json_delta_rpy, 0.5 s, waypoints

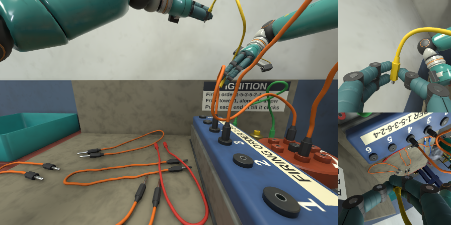R 589 -226 1088, -13 71 -69, -88 24 41, 0, tips 0 -9 145, 12 -1 143, -12 10 147. L 637 -165 1305, 42 -90 3, -73 -36 -59, 8, tips 0 13 145, 12 -11 147, -12 -13 146. Base. Head -4 13. Camera 201 -7 1072, 97 -7 -23, -7 -100 0

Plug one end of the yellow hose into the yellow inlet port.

{"right": {"position": {"x": 0.0, "y": 0.0, "z": 0.1}, "thumb": {"thumb_x": 0.0, "thumb_y": 18.8, "thumb_z": -10.0}, "index": {"index_x": 0.0, "index_y": -6.5, "index_z": -3.0}, "middle": {"middle_x": 0.0, "middle_y": -18.9, "middle_z": -9.0}}, "left": {"position": {"x": 0.0, "y": 0.0, "z": 0.1}, "grip": 0.00, "thumb": {"thumb_x": 0.0, "thumb_y": -10.3, "thumb_z": -4.2}, "index": {"index_x": 0.0, "index_y": 9.2, "index_z": -3.5}, "middle": {"middle_x": 0.0, "middle_y": 8.8, "middle_z": -3.5}}, "base": {"forward": 0.1, "left": 0.1, "turn_left": 0.0}}
